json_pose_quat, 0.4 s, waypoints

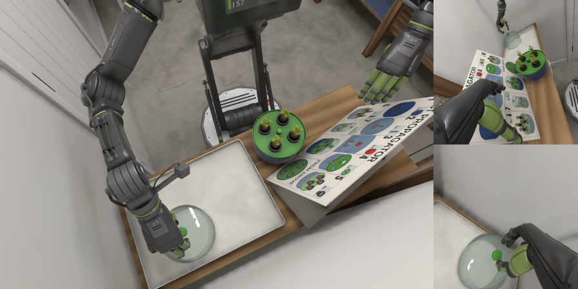R 587 -358 157, 0 0 -100, 99 16 0, 36, tips 15 21 125, 24 73 126, 7 73 125, -10 40 66, -22 39 60. L 363 248 218, 1 1 -100, -60 80 0, 96, tips 15 12 123, 21 -106 124, 4 -106 125, -13 -107 122, -28 -104 102. Base. Camera 654 -213 811, -38 2 -93, 27 96 -9
{"right": {"position": [0.587, -0.358, 0.157], "rotation": [0.002, -0.646, -0.763, 0.001], "gripper": 0.036, "thumb": [0.015, 0.021, 0.125], "index": [0.024, 0.073, 0.126], "middle": [0.007, 0.073, 0.125], "ring": [-0.010, 0.040, 0.066], "little": [-0.022, 0.039, 0.060]}, "left": {"position": [0.363, 0.248, 0.218], "rotation": [0.005, -0.318, 0.948, 0.002], "gripper": 0.096, "thumb": [0.015, 0.012, 0.123], "index": [0.021, -0.106, 0.124], "middle": [0.004, -0.106, 0.125], "ring": [-0.013, -0.107, 0.122], "little": [-0.028, -0.104, 0.102]}, "base": [0.000, 0.000, 0.000]}

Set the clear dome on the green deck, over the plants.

{"right": {"position": [0.585, -0.357, 0.128], "rotation": [0.001, -0.646, -0.763, -0.002], "thumb": [0.015, 0.022, 0.125], "middle": [0.006, 0.073, 0.125], "little": [-0.021, 0.039, 0.059]}, "left": {"rotation": [0.005, -0.318, 0.948, 0.001]}}
